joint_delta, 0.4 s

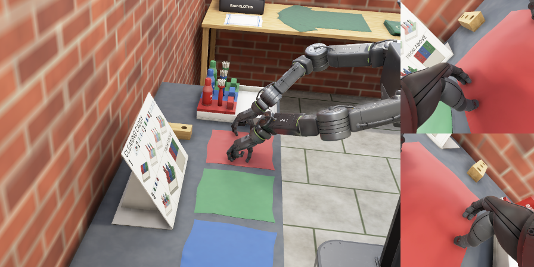R joints 76 26 -102 76 43 -51 74, 634 -102 13, 1 1 -100, 100 0 1, 44, tips 13 7 104, 20 62 105, 6 65 105, -8 34 56, -18 33 50. L joints 80 24 -109 76 46 -49 77, 632 98 13, 0 0 -100, -100 0 0, 41, tips 12 -14 105, 20 -64 105, 5 -71 105, -9 -34 56, -18 -33 50. Torso joints 762. Base. Camera 633 1631 996, 9 -86 -50, -99 -13 4

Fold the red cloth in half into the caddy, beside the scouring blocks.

R498497499494506501495473t501523497i499488497m499489497r500500497l500500498 L498496498493503499495484t501495500i500500500m501500500r500501499l500500499 B500500500
